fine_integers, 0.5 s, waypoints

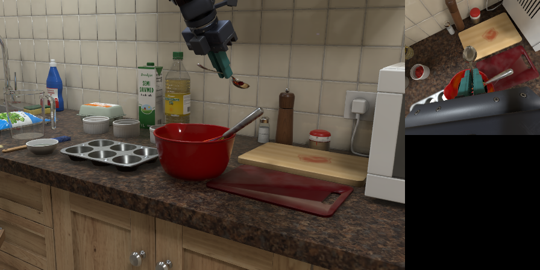R 789 341 245, 49 30 -82, 53 -85 0, 6. Camera 518 -539 311, 24 94 -23, 97 -24 2
78904,34074,24518,-27408,-7895,-8613,638

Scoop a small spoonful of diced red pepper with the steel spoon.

72255,45562,21379,-28270,-8308,-6513,0
